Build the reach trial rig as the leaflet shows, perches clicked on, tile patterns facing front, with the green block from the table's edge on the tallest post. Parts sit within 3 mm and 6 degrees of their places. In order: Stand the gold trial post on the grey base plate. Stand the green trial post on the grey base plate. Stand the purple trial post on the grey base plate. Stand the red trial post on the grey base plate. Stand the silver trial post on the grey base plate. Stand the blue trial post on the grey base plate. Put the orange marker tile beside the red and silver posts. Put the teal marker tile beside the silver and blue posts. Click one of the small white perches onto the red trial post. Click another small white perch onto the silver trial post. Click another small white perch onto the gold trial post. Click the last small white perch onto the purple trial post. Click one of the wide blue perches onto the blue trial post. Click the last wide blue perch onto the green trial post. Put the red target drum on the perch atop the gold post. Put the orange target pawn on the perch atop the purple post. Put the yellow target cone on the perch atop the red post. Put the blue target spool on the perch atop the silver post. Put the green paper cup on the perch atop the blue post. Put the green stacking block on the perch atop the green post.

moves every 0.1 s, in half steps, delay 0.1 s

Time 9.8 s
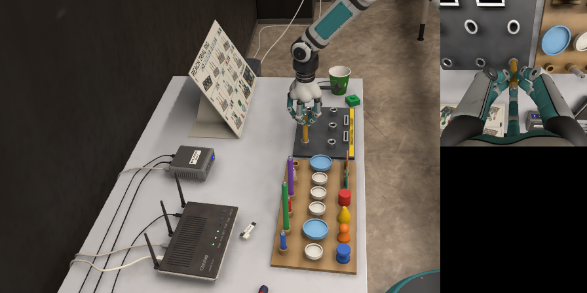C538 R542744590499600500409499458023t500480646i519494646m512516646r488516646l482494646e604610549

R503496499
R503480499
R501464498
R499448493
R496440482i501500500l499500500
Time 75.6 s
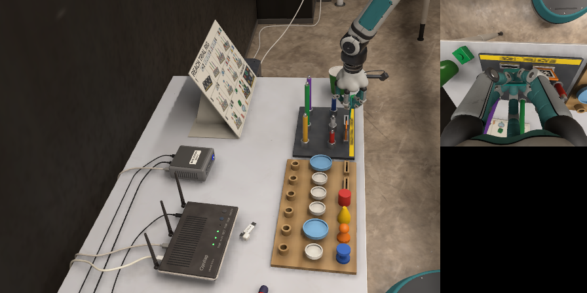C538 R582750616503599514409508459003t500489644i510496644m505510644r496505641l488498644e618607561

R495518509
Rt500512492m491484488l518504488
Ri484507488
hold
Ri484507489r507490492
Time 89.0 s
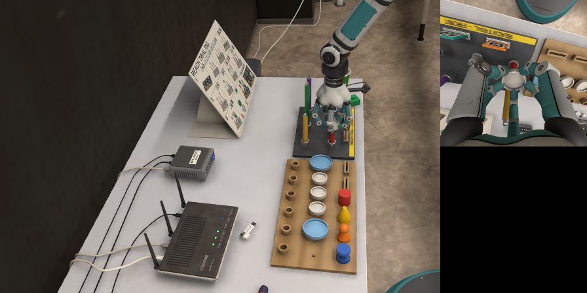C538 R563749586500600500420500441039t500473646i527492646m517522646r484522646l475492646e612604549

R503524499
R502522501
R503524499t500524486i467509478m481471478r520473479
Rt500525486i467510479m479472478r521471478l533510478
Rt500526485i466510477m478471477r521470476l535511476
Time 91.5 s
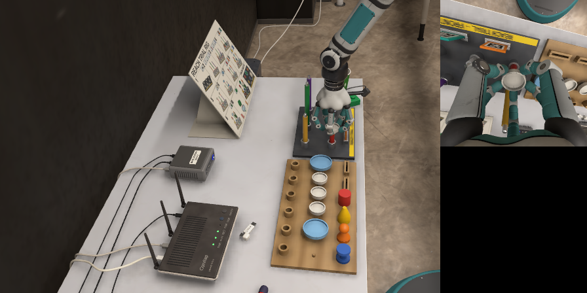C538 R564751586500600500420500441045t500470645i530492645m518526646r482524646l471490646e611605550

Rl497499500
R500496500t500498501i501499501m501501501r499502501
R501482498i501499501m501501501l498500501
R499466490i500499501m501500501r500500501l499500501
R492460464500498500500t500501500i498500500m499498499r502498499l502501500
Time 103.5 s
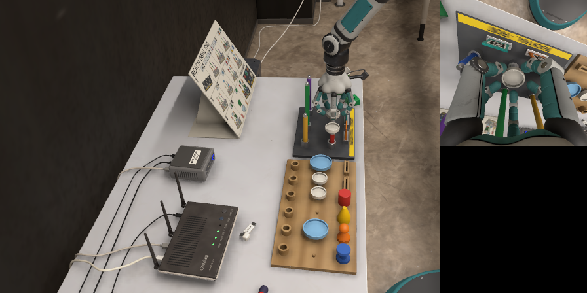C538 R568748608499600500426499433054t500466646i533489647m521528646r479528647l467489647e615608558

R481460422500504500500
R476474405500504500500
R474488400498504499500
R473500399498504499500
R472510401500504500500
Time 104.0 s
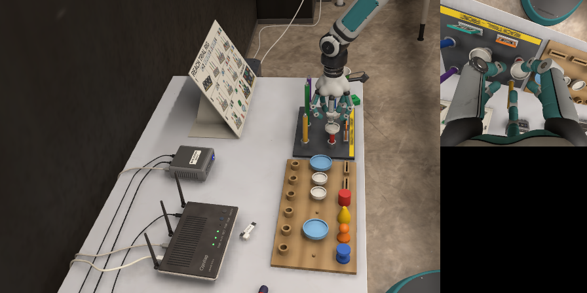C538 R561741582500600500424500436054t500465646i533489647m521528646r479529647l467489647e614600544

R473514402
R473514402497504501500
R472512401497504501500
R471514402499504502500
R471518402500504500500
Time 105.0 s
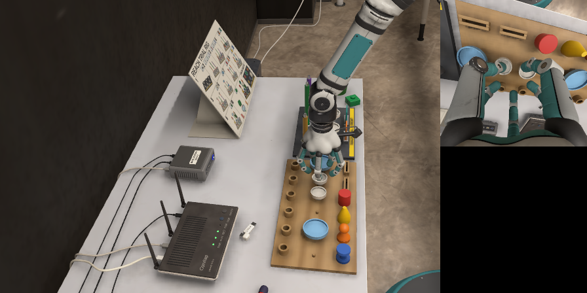C538 R545754532500600501420500440054t500465646i533489647m521528646r479529647l467489647e598606522

R494532477
R499516493
hold
hold
hold
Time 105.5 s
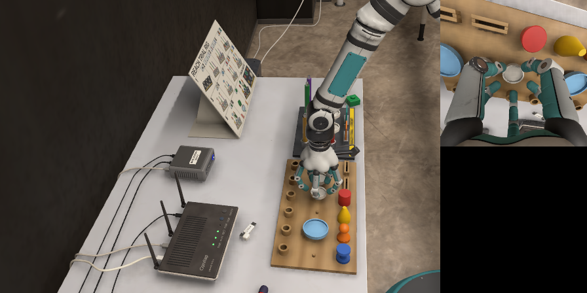C538 R544760527500600500420500440054t500465646i533489647m521528646r479529647l467489647e594609521

hold
R504498502
R504498505
hold
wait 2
R502510501
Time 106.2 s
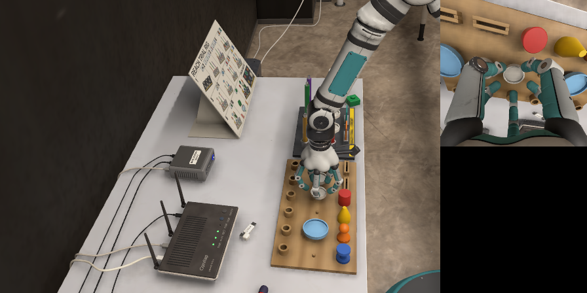C538 R544760527499600500420500440054t500465646i533489647m521528646r479529647l467489647e595609521

R502520501498500499500
R502524501
R502520501t500501500i498501500m499499500r502498500l502501500
R502512501t500504500i495502500m497496500r504496500l505502500
R502504501500500500500i494502500r503495500
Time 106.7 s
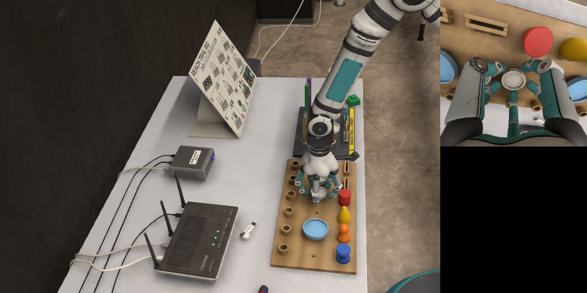C538 R544766527500600499420500440051t500467646i532490647m520527647r481527647l468490647e591613522

Rt500504500i494502500m497496500r503495500l505501500
Rt500504500i495501500m497496500r503496500l505501500
Rt500504500i499500499m497497500r501499499l501500499
Rt500504498i491503496m495494497r506492496l508503496
R502496501t500515493i476508488m487482489r514480488l523507488
R502482501t500523487i466511478m480473479r521471478l533511479
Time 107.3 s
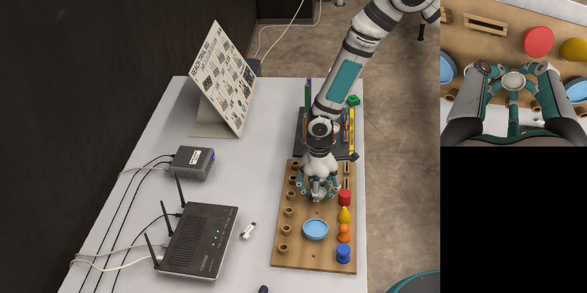C538 R544766527500600500420500440041t500471646i527492647m517523647r483523647l472491646e591613522

R502464505t500525486i464511476m479472477r522470476l535511477
R503448520m480472478
R502440539t500525485i463511474m480471477l535512476
R502438560t500526485r522470476
R501438573i462510474m479471476r522470475
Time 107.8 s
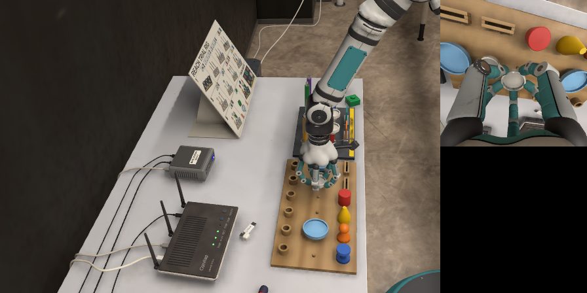C538 R544754533500600499420500440038t500472645i526493646m516522645r484522646l474492646e600605525

R499440581t500526485i462510473m479470475r523469474l536512475
R499444586
R500446589
R500448589
R498450588
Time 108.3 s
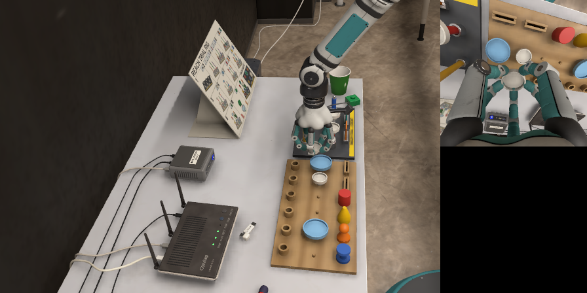C538 R543737558500600499420500440038t500472645i526492646m516522645r484522646l474492646e608600533

R500452589
R499454590
R499460590
R499478586
R499500577
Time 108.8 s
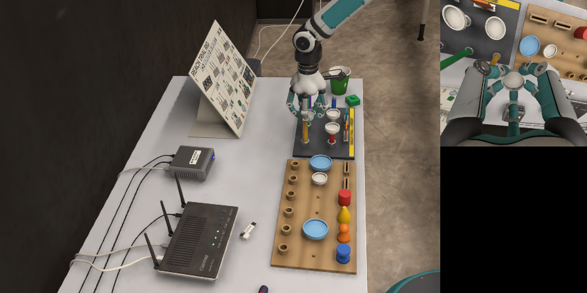C538 R542727580500600499420500440038t500472645i526492646m516522645r484522646l474492646e611601541

R501518553
R501524528
R501516510
hold
Rt500526484i461510472l536511475
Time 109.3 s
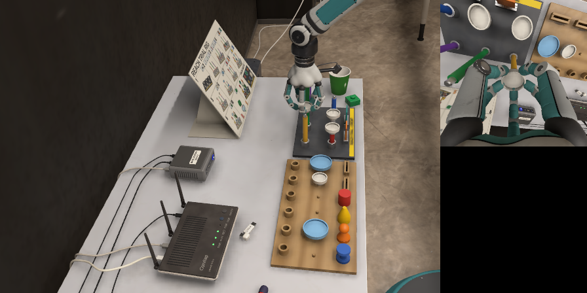C538 R542731591500600499420500440038t500472645i526492646m516522645r484522646l474492646e608605546

hold
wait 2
R501498498
R502498496
hold
hold
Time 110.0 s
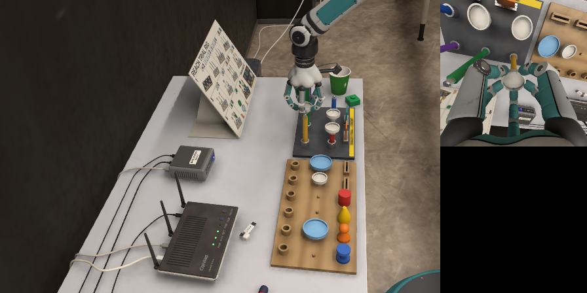C538 R542731590500600500420500440038t500472645i526492646m516522645r484522646l474492646e608605546

hold
R502508501
R502518501
R502524501
R501524498501500503500i461509472m479469475
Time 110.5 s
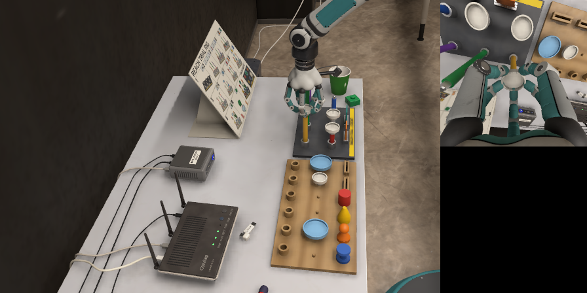C538 R542735590500600500420500440038t500472645i526492646m516522645r484522646l474492646e607607547

R503522499
R505524498
R503524499t500526485i462512473m478470475
hold
R505522498
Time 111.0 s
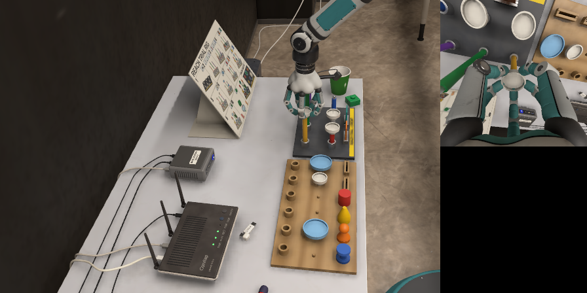C538 R542736590499600500420499440038t500472645i526493646m516522645r484522646l474492645e606607547

hold
R505520498
R505508498
R505492498
R503480499
R503470499
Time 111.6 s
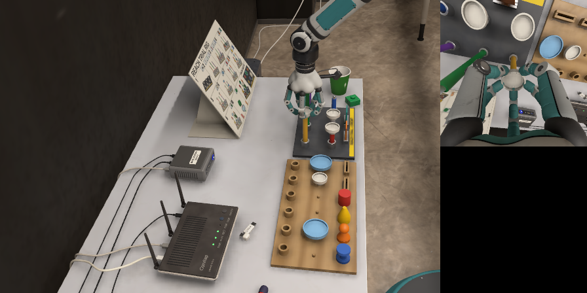C538 R542735590499600500420499440038t500472645i526493646m516522645r484521646l474491646e607606547

R503476499
hold
R502496501
Rl536513474
R503498499
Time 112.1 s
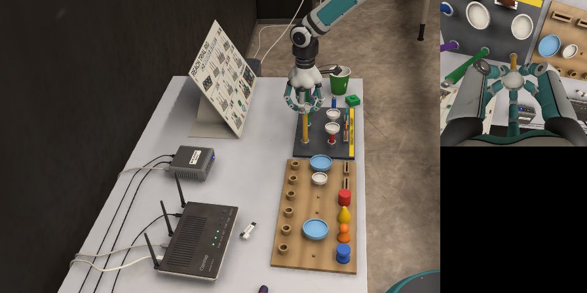C538 R542732590499600500420499440038t500472645i526493646m516522645r484521646l474491646e608605546

R503506499
R503512499
R503516499
R503516499t500520490i470508482m483476483r519475482l529509483
R503510499t500507497i489503495m494491495r507491495l511504495
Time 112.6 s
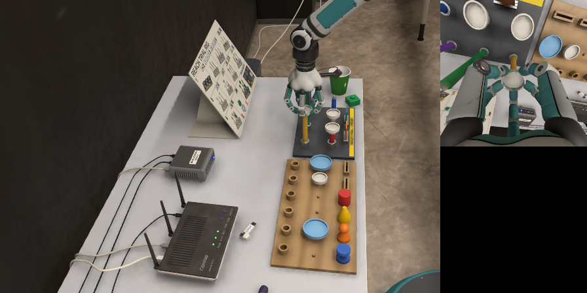C538 R542735590499600500420499440038t500472645i526493646m516522645r484522646l474492646e607606547

Rt500499500i500501500m500500501r500500501l500500501
Ri500501500m500501500r499500500l499500500
R502500501i500500499r500500499
Rt500500499i500500499m500500499r500500499l500500499
Rt500498499i502499499m501501499r499502499l498500499
Rt500496500i503499500m502502500r498502500l497499500
R501496498t500497500m502502500r498502500l497499500
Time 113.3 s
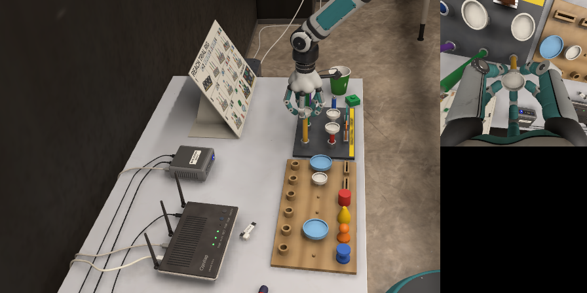C538 R542736590499600500420499440045t500469645i529492646m518524646r482524646l471491646e607607547

R501484498i503499500m502503500r498502500l497499500
R502470492t500500501i502499500r499502500
R504462472t500500501i501498500m501502500l499499500
R502464449500498500500t500499501i501499501m501501501l499500501
R505480428500494500500r500501501
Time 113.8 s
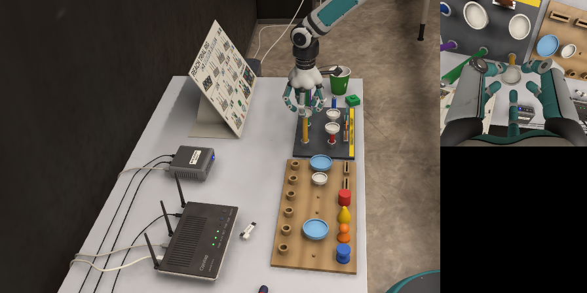C538 R542730586499600500420499440051t500466646i532490646m520528646r480527646l468489646e610602542

R507498415500494500500
R508522413498494499500
R511542417498494499500
R514556423500494500500
R514560428500494500500i500499500
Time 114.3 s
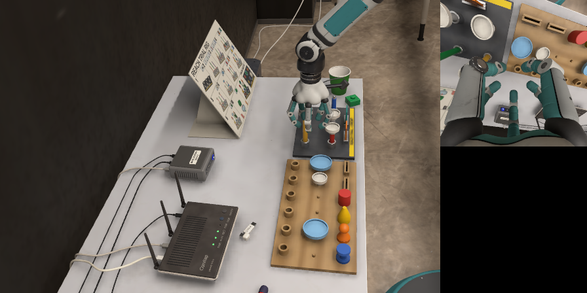C538 R544735564500600500423500436053t500466646i533490647m520528647r480528647l467490647e609600534

R514564432500494500500
R514568435
R512568443499498502500
R509564453
R507552470
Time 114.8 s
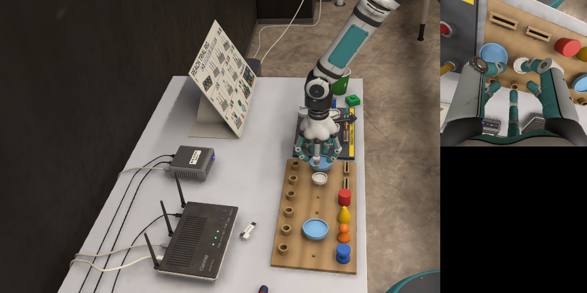C538 R546753546500600500426500433053t500466646i533489647m520528647r480528647l467490647e599606530

R506538485
R503518495
R502504501
hold
hold
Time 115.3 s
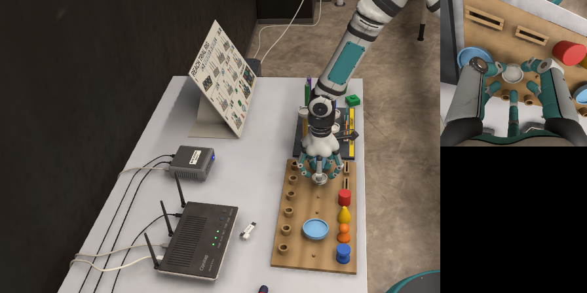C538 R547760543499600500426500433053t500466646i533489647m520528647r480528647l467490647e596609530

hold
hold
R504498502
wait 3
R501510503498498499500
R501520503
R504522502501500498500
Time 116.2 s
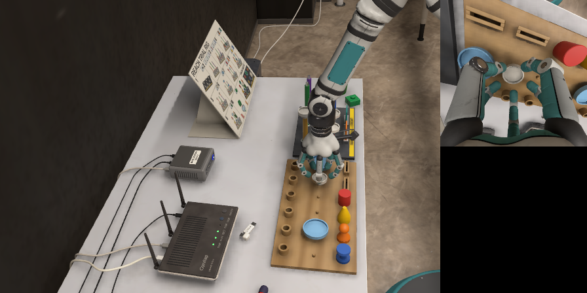C538 R547762543500600499426500432053t500466646i533489647m520528647r480528647l467490647e595611531

R502518501t500501501i498501500m499499500r501498500l502500500
R502512501500500500500t500504501i495502500m497496500r503495500l505501500
Ri495502500r503495500l505501500
R502500501t500506500i495502500m497496500r504495500l505502500
Rt500505500i495502500m497496500l505502500
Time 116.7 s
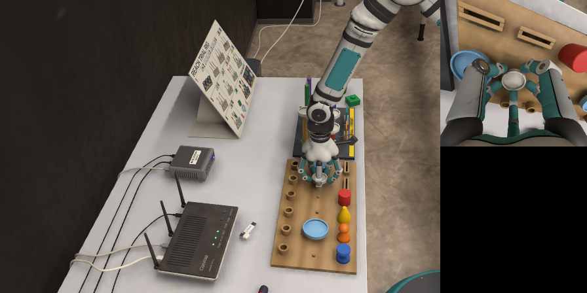C538 R547766543501600500426500432044t500470647i529491647m518525647r482524647l471491647e593613531

Rt500506497i492503497m495494497r506493496l508503497
Rt500516492i478507488m487482489r514481487l521507488
R502496501t500520488i472509482m483477483r518476482l527509483
R502480501t500518491i474509485m485479486r516478485l524508486
R504462505t500520489i472510482m483476483r518476482l527508484
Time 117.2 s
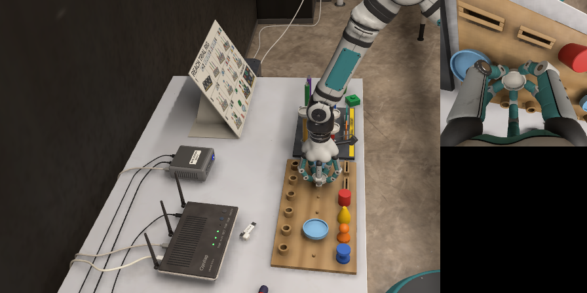C538 R547764543501600500426500432039t500473646i526491646m516523646r484522646l474492646e594612531

R509446521t500523487i468512479m481473480r520472479l531509480
R513436539500502500500t500524486i467512477m481472478r521472477l532510479
R519432558500506500500m481471478
R521430570500510500500i466512477r521471477
R522434578500510500500t500525486m481470478r522471477l533511478
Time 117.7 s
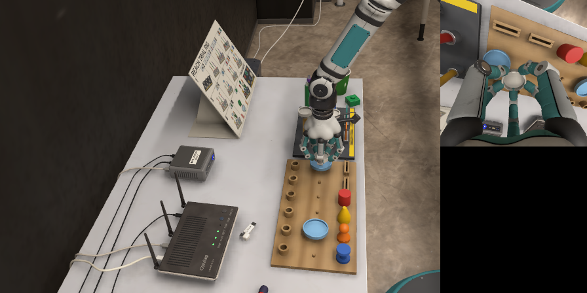C538 R550747555500600500424500436039t500473646i526491646m516523646r484522646l475492645e606602534

R520438581500510500500i465513476m481470477r522471476l533511477
R517440582501510498500
R515442585501508498500i466513476
R514446587500508500500l533510478
R512448588500508500500
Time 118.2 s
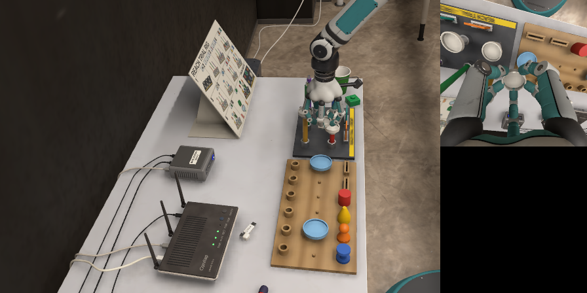C538 R555731578500600499418500442039t500473646i526491646m516523646r484522646l475492645e616597539

R510450587501510498500
R508450591501510498500
R505454591500508500500
R503458592502510501500
R499464595502510501500
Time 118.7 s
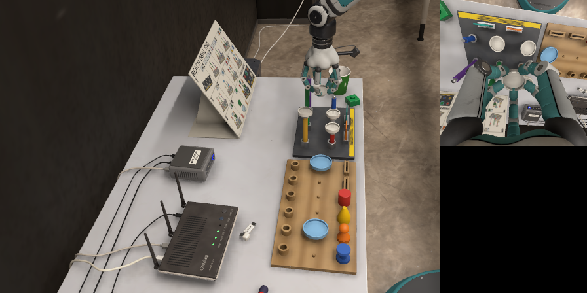C538 R556719603500600500413500450039t500473646i526491646m516523646r484522646l475492645e619599547

R495472597500510500500
R490490599500510500500
R488506598503510499500
R488520589503508499500
R490528574
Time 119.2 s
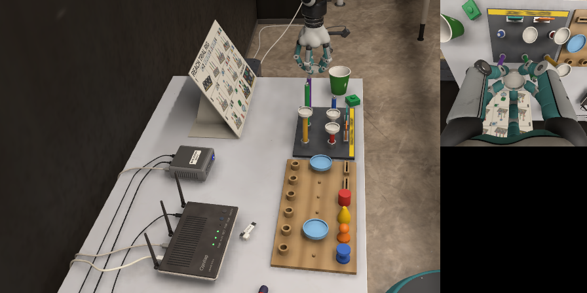C538 R553719632501600499409501458039t500473646i526491646m516523646r484522646l475492645e614610561

R492532548502502501500
R496526525i466514476m482469477
R499512506
R501502498
hold
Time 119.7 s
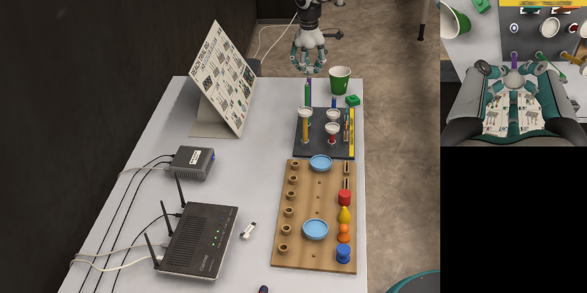C538 R552724637501600500409500459039t500473646i526491646m516523646r484522646l475492645e611617567

hold
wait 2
R500496496
hold
hold
R504498497
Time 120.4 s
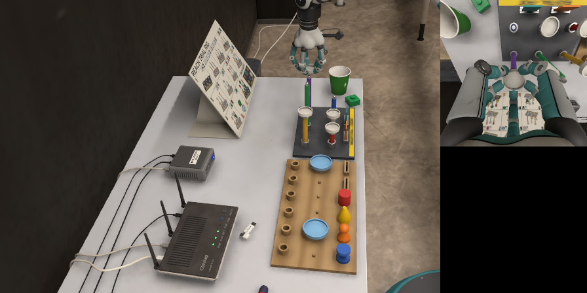C538 R552723637500600500409501459039t500473646i526491646m516523646r484522646l475492645e611617566

hold
R501500498
R501508498
R503518499
R503522499499500502500
R503522499
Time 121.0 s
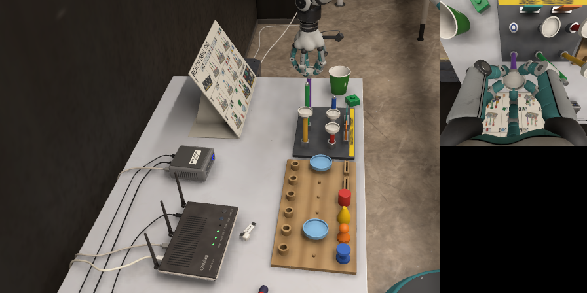C538 R552726637500600500409500459039t500473646i526491646m516523646r484522646l475492645e611618567

R504522497
R504524497
R502524496
Rt500526485i465512476m479471477r522470476l533511477
hold
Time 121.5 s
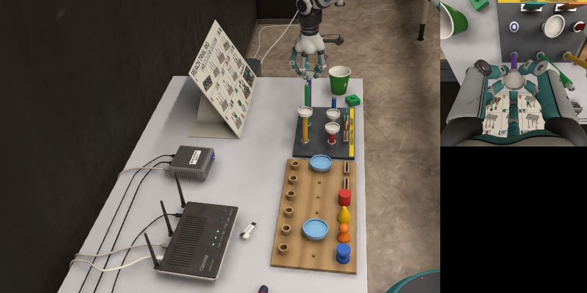C538 R552728637499600500409500459039t500473645i526491646m516523645r484522646l475492645e610619568

R504522497i464512475m479470476r522470475l534511476
R504520497498500499500
R504508497
R504492497
R502480496
R501468498
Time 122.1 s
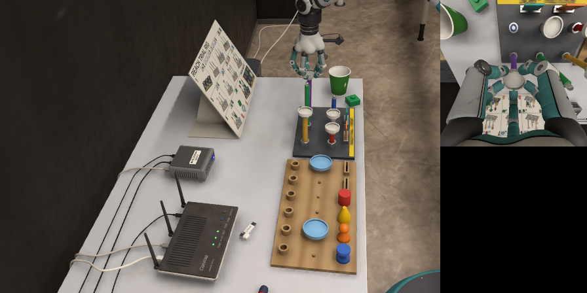C538 R552727637500600499409500459039t500473645i526491646m516523645r484522646l475492645e611618568

R504474497
hold
hold
hold
R501504498
R501512498
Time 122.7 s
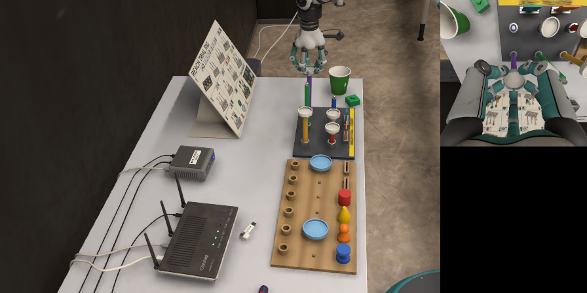C538 R552724637500600499409500459039t500473645i526491646m516523645r484522646l475492645e611617567

R501516498
R501514498t500521489i471510482m483476483r518475482l528509483
R504508497t500507497i489504496m494491496r507491496l510503496
R504502497t500499500i500500501m500500501r500500501l500500501
Ri500499500m500501500r500500499l499500500
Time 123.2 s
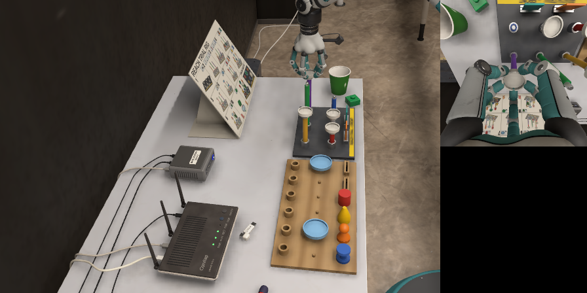C538 R552728637500600499409500459040t500472646i527491646m516524646r484522646l474492646e611619568

R501500498i500500499r500500499
Rt500500499i500500499m500500499r500500499l500500499
Rt500498499i502499499m501502499r499502499l498499499
Rt500495500i505499500m503504500r497504500l495498500
Rt500494501i506499500m504504500r496505500l494498500
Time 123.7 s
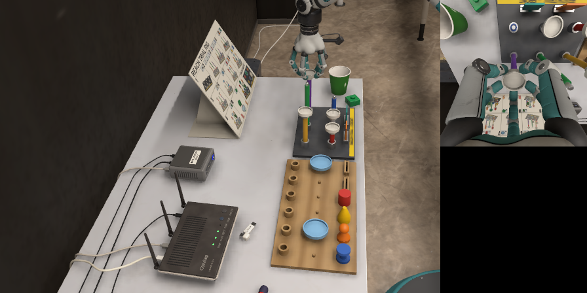C538 R552728637500600499409500459046t500470645i529490646m518526646r482525646l471491645e611619568

Rt500496501i504499501m503502501r497504501l496498501
R502494496r499502501l498499501
R502480496
R503464490t500497500i502500500m501502500r499502500l497499500
R508452468t500494500i505499500m503505500r497504500l494498500
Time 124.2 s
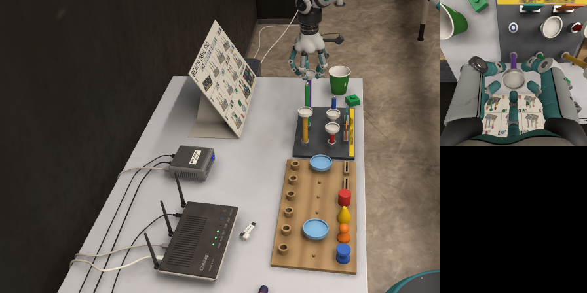C538 R552726637500600500409500459055t500465646i534489647m521529647r479529647l466489647e612617567

R511448442500502500500t500491500i508497500m505507500r495507500l491497500
R511456420500504500500t500491500i508497500m505507500r495507500l492497500
R511472408500504500500i506498500r496505500
R510490401500504500500l497499500
R508504400498504499500
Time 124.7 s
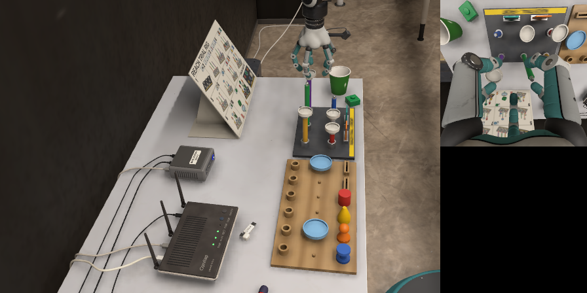C538 R554716618499600500408500461076t500454646i543486647m527537647r473537647l457486647e618602552

R507516402498504499500
R506522404
R508528405500504500500
R507534406
R506540408498504499500
